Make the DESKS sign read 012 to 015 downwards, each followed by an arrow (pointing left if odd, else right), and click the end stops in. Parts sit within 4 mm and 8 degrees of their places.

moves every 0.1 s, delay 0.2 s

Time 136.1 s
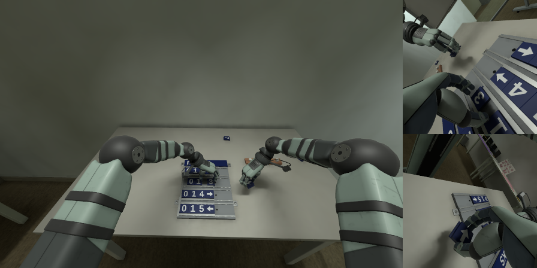C539 R552646345500600500407500463032t513516604i520561605m506561605r492534548e582558298 L509650353500600500400500501048t513491605i520431606m505431605r492466555e456559305

R458509514501521500500 L444481492e465481491
R470508511501515500500 L445482492e466484490
R481506506500510501500 L445482492e468486488
R491503502500505501500 L446482492e470488487
L446481492e471490487
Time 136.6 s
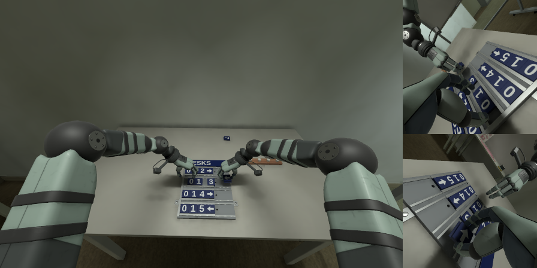C539 R532650352500600500400500498032t513516604i520561605m506561605r491536547e577560301 L481640349501600501400501501048t513491605i520431606m505431605r492466555e439547299

R500499499501500500500 L447482493500500501500e472492487
L451483493
L464488494
L477492496
L489496498
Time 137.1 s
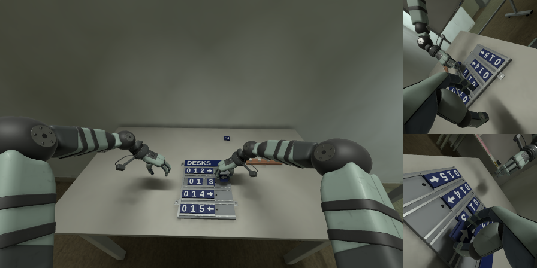C539 R531651353500600500400500501032t513516605i520561605m506561605r491536547e577560301 L453631346500600501400500501048t513491605i520431606m505431605r492466555e426542292

hold
hold
L501499499
hold
hold
R501499499 L502499499
